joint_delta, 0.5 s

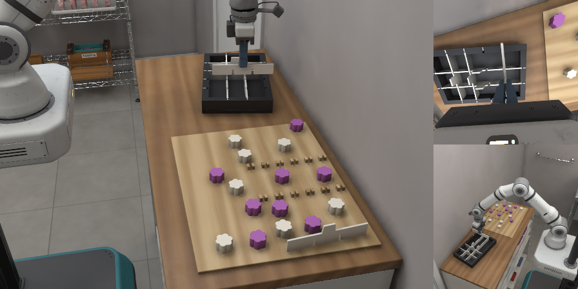R joints -12 40 93 0 47 22, 630 123 127, 0 0 -100, -18 -98 0, 3. Torso joints 544. Base. Camera 325 -1080 723, 15 80 -57, 98 -19 -1

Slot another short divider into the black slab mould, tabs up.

R443531478506491563497 B500500500
